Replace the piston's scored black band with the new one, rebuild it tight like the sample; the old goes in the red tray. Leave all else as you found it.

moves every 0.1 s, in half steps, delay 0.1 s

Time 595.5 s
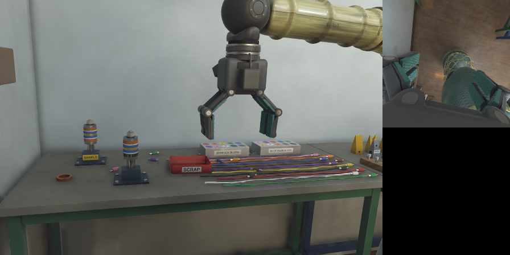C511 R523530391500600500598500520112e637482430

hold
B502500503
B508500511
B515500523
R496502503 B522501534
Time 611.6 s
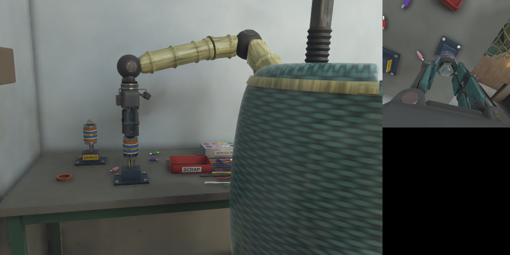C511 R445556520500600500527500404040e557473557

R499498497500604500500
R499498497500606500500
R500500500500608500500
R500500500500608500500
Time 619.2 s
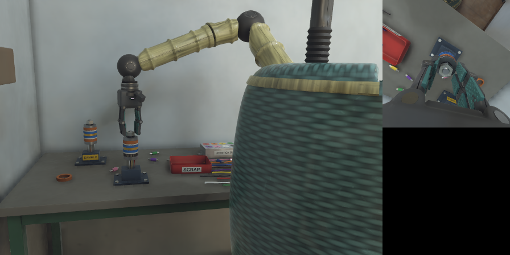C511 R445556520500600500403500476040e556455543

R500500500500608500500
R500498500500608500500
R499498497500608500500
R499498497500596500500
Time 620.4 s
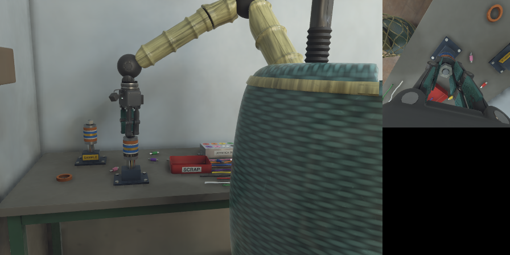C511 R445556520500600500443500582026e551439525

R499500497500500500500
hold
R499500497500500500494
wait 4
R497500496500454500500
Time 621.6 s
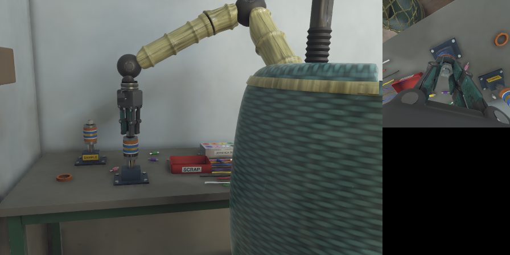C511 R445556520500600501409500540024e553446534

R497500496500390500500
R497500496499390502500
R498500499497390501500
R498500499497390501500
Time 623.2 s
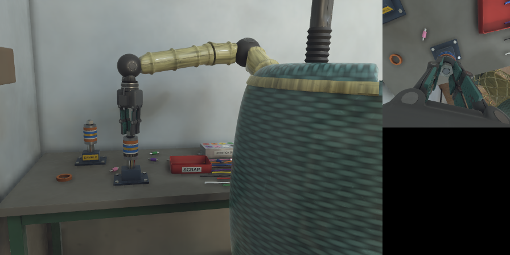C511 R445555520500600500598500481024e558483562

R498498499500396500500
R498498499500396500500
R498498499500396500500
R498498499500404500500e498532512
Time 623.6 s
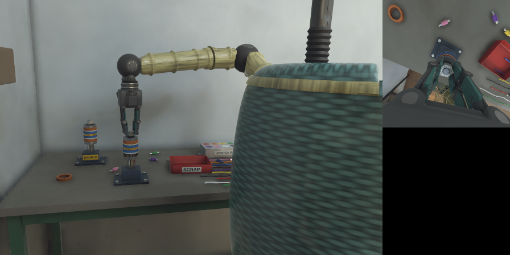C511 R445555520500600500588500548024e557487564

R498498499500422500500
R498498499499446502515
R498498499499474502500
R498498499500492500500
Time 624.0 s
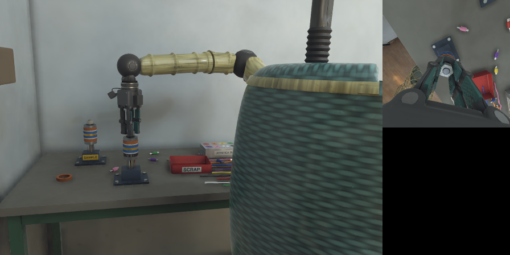C511 R445555520500600500546500589025e557492566

hold
R501502498500518500500
R501500498500558500500
R501498498500590500500
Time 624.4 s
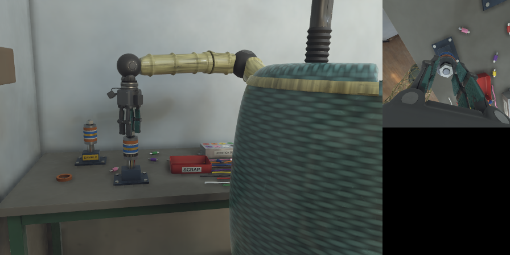C511 R445555520500600500547500588040e557492566

R501498498500602500500
R500500500500602500500
R498500499500604500500
R499498497500604500500
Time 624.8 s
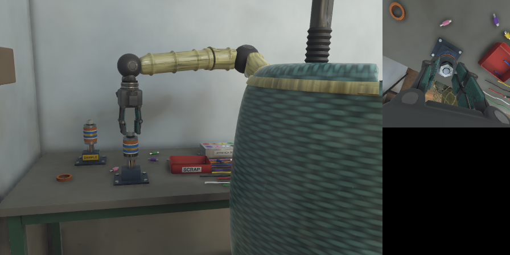C511 R445555520500600500597500524040e557485563

R501498498500602500500
R500498500500602500500
R500500500500604500500
R498500499500604500500e500476488
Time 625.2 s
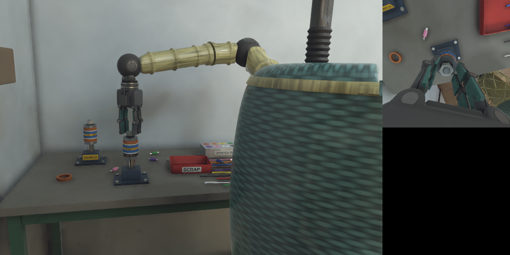C511 R445555520500600500590500456040e558480561

R499500497500602500500
R501498498500604500500
R501498498500604500500
R499498497499602502500
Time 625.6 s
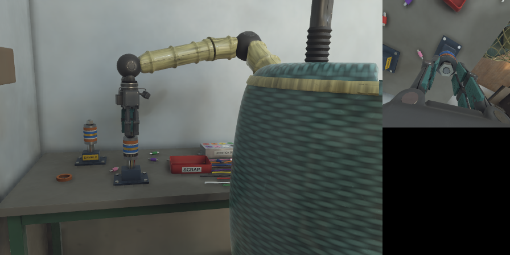C511 R445555520500600500531500405040e557474557

R498500499500602500500
R500500500498604499500
R500498500500606500500
R501498498500606500500
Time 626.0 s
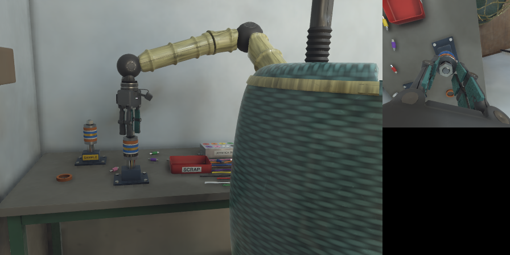C511 R445555520500600500454500411040e557466552

R499498497500608500500
R499500497500608500500
R500500500500608500500
R500498500500608500500
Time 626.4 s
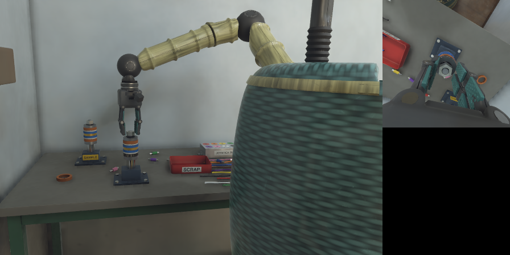C511 R445555520500600500404500474040e556456544

R499498497500608500500
R499500497498608499500
R501500498498596499500
R500498500501576498500
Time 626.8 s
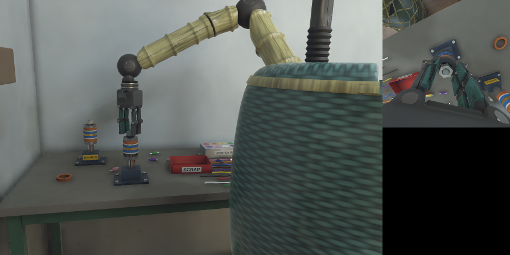C511 R445555520500600500416500554040e553445534

R500498500501548498500
R500500500500520500500
R500500500
hold
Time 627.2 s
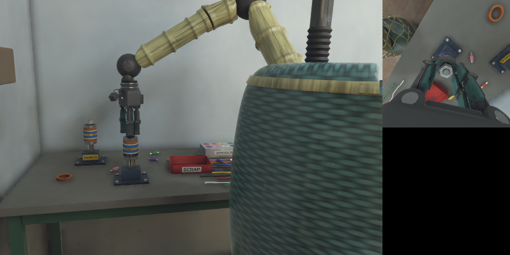C511 R445555520500600500443500582040e551440527

R501500498500500500481
R499500497
hold
hold
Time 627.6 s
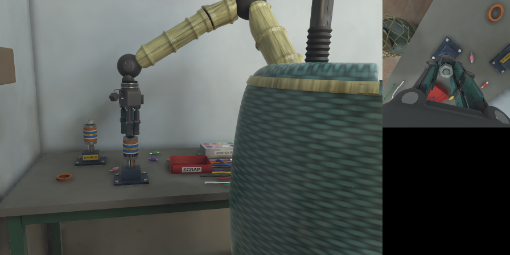C511 R445555520500600500443500582026e551440527

hold
hold
R499498497500452500494
R499498497500406500500
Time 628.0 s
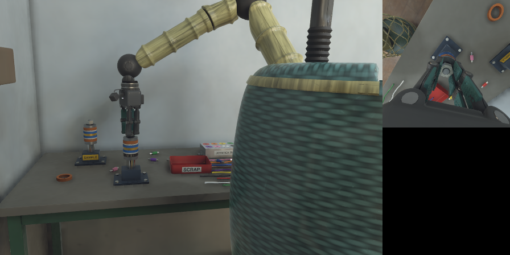C511 R445555520500600500439500579025e551440527

R499498497499392502500
R499498497499390502500
R497498496499390502500
R497498496499390502500
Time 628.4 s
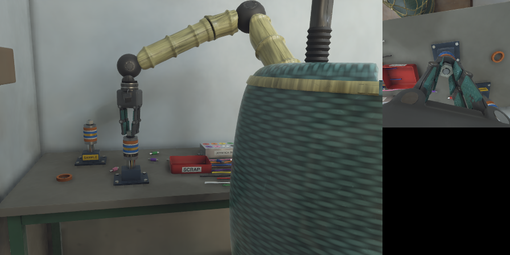C511 R445555520500600501400500509024e554450539

R497498496499392502500
R498498499499392502500
R498498499499390502500
R498498499499390502500
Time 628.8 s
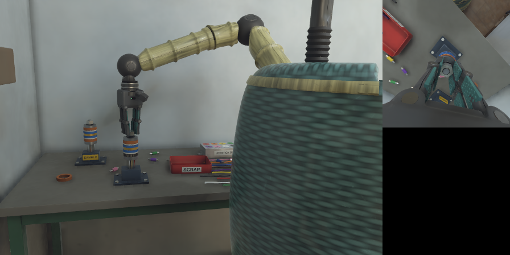C511 R445555520500600500433500425024e557463550

R498498499500392500500
R498498499500394500500
R496498498499396502500
R498498499499396502500
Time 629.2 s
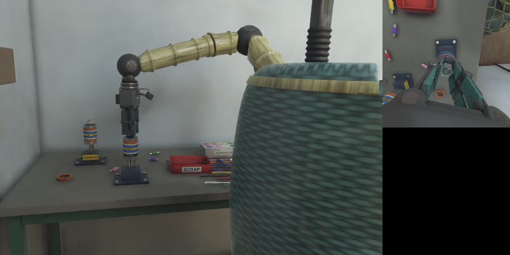C511 R445555520500600500498500400024e557469555

R498498499500396500500
R498498499500396500500
R498498499499398502500
R498498499499398502500
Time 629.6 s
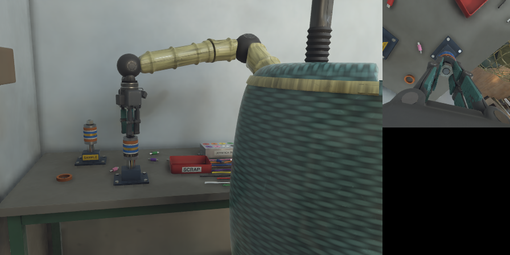C511 R445555520500600500570500429024e558477559

R498498499500396500500
R498498499500396500500
R498498499500396500500e499534515
R498498499500396500500
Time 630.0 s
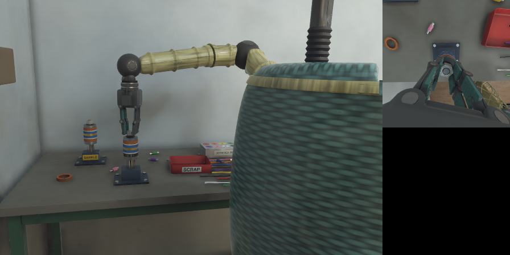C511 R445555520500600500600500501024e557483562

R498498499500398500500
R498498499500398500500
R498498499500404500500
R498498499500420500500
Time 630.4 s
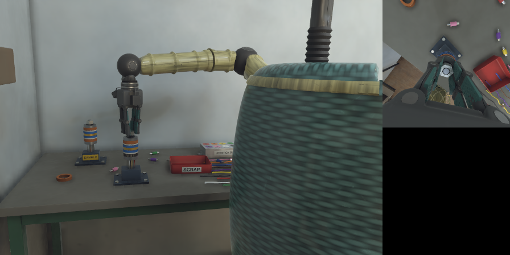C511 R445555520500600500570500571024e557489565

R498498499500446500515
R498498499500474500500
hold
hold
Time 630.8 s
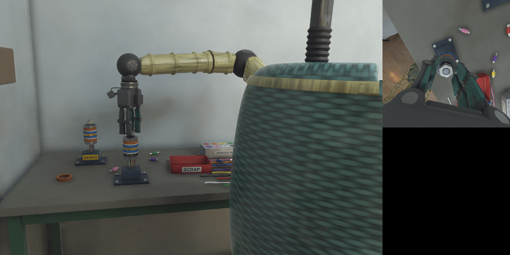C511 R445555520500600500542500591040e557492566

R501500498500518500500
R501498498500558500500
R501498498500590500500
R501500498500602500500e504482493
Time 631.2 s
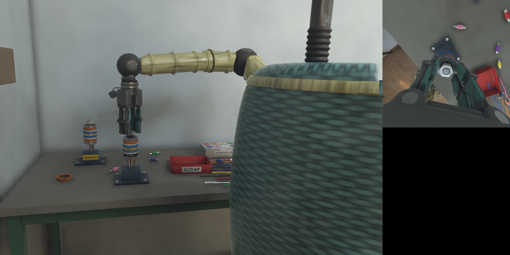C511 R445555520500600500567500574040e557490565

R500500500500604500500
R498500499500604500500
R499498497500602500500
R501498498500602500500
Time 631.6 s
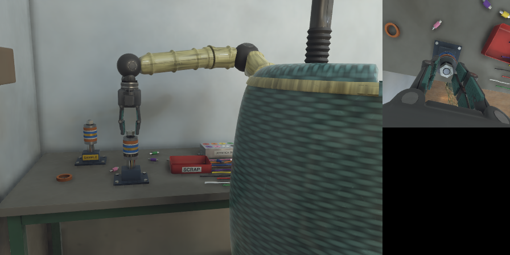C511 R445555520500600500600500504040e557485563

R500498500500604500500
R500500500500604500500
R498500499500604500500e501476489
R499498497500602500500
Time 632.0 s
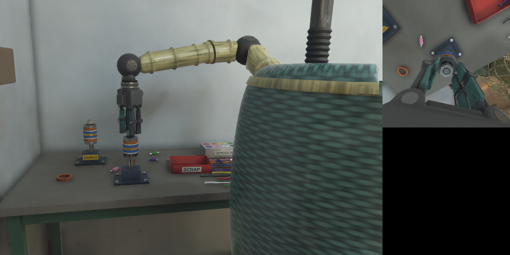C511 R445555520500600500565500424040e558478559

R501498498500602500500
R501500498500604500500
R501500498500604500500
R498498499500604500500
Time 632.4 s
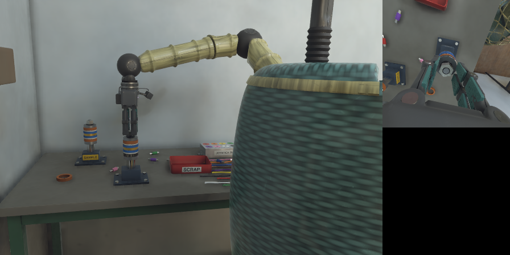C511 R445555520500600500502500400040e558472556

R498498499500602500500
R501498498500604500500
R501500498500606500500
R500498500500608500500
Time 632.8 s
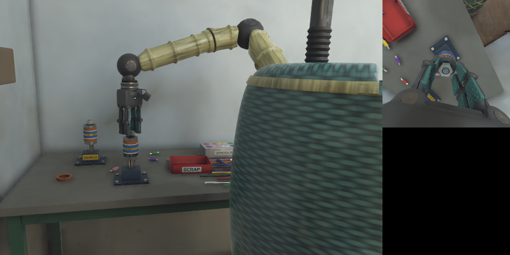C511 R445555520500600500422500437040e557461549

R499498497500608500500
R499500497500608500500
R499500497500608500500
R500498500500608500500
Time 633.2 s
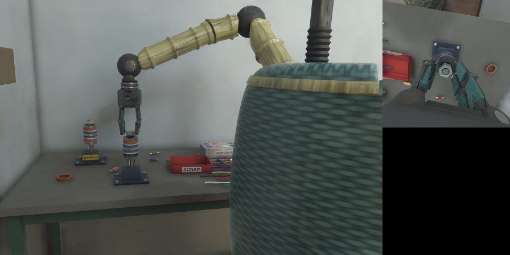C511 R445555520500600500400500505040e556454543

R500498500500608500500
R501498498498596499500
R499498497498576499500e489470462
R498500499501550498500
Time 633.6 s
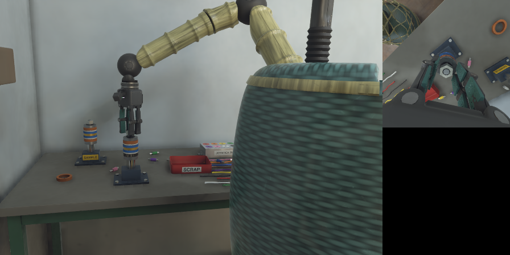C511 R445555520500600500436500577040e552442530

hold
R500500500500504500500
hold
R502500501500498500480
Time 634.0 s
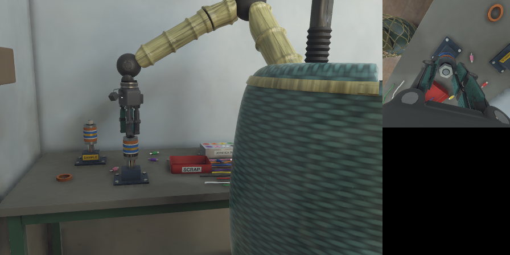C511 R445555520500600500444500583040e551441528

R501500498
hold
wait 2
R499500497500500500494
hold
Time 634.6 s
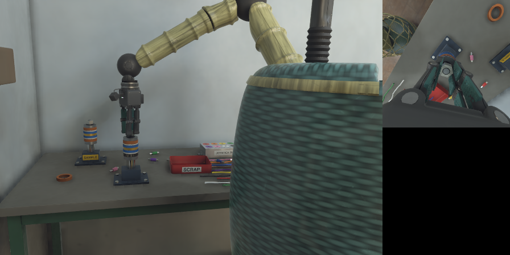C511 R445555520500600500443500582025e552441528

hold
R499500497500456500500
R499498497500412500500
R499498497499398502500
R499498497499396502500
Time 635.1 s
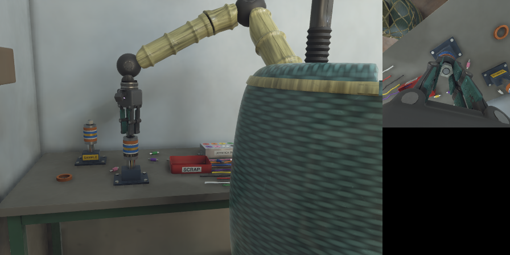C511 R445555520501600501414500551024e553445533

R499498497499396502500
R497498496499396502500
R499498497499396502500
R498498499499396502500
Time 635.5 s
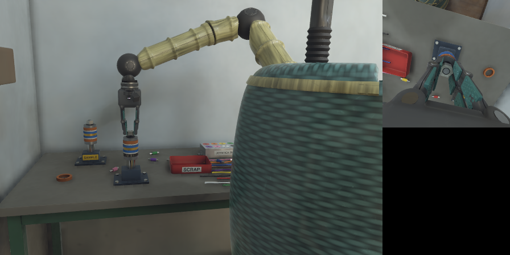C511 R445555520500600501403501475024e556455544

R498498499499396502500
R498498499499396502500
R498498499500398500500
R498498499500398500500
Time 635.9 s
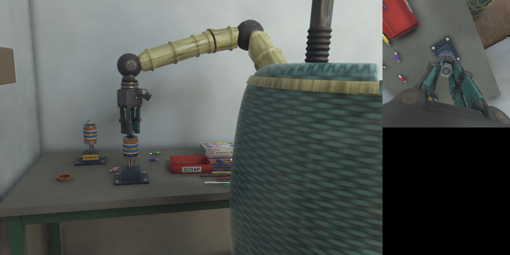C511 R445555520500600500451501413024e557465552

R498496499499396502500
R498496499499398502500
R498496499500398500500
R498496499500396500500
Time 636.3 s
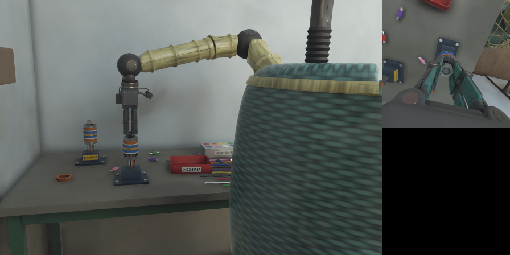C511 R445555520500600500527500404024e558473557

R498496499499396502500
R498496499499396502500
R498496499500398500500
R498496499500398500500
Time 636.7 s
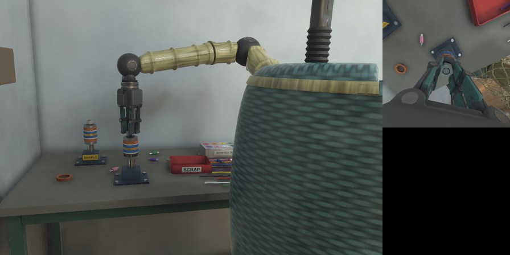C511 R445555520500600500588500452024e558480561

R498496499499398502500e500534516
R498496499499396502500
R498496499502396501500
R498496499502398501500
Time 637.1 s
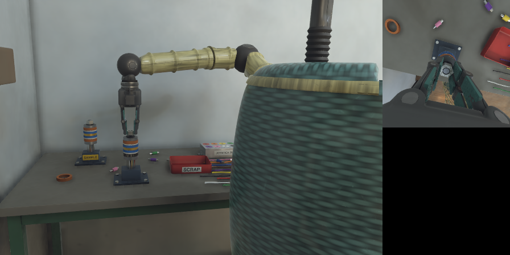C511 R445555520500600500596500529024e557486564

R498496499500398500500
R498496499500400500500
R498494499499416502500
R500496500500438500500
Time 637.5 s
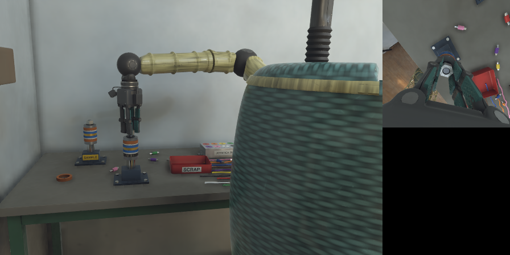C511 R445554520500600500550500587024e557491565

R501496498500466500500
R499494497
hold
hold
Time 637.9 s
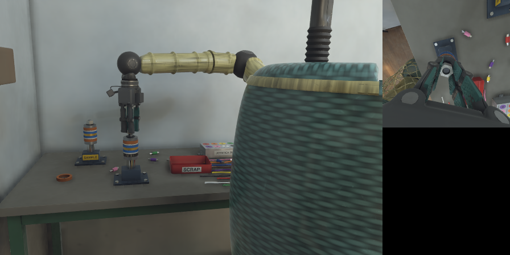C511 R445553520500600500530500595024e557492566

R500498500
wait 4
R499498497
hold
hold
hold
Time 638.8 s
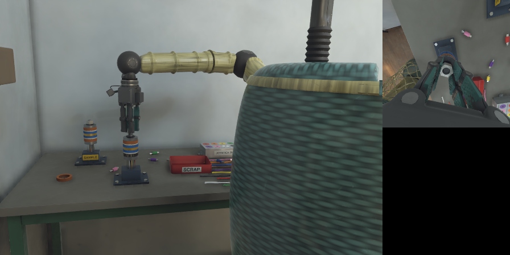C511 R445553520500600500530500595024e557492566

R501484498
R500468500
R498458508e502492496
R495460522501504498500
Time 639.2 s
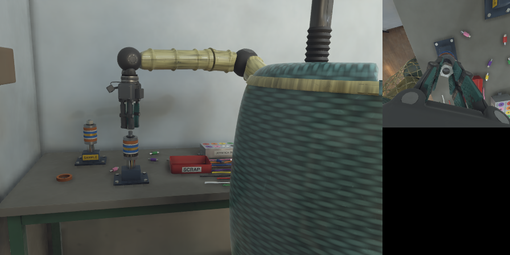C511 R445548520500600500530501595024e557491565

R489482549500510500500
R483508573500514500500
R480524587500516500500
R479528593502516501500
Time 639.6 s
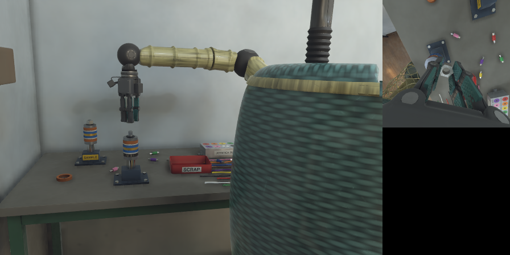C511 R442547535500600499539501592024e559493566

R479534593502516501500
R480542587502518501500
R482560575502516501500
R485576560502510501500
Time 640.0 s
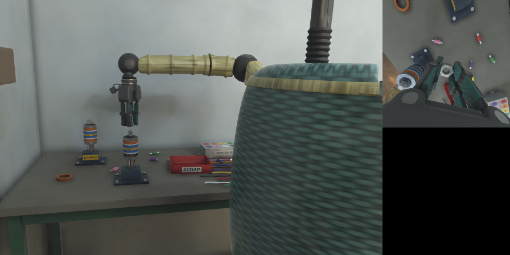C511 R438557555500600499550501586024e558498568

R491592538502506501500
R493598521502504501500
R498602508
R500602500e492546510
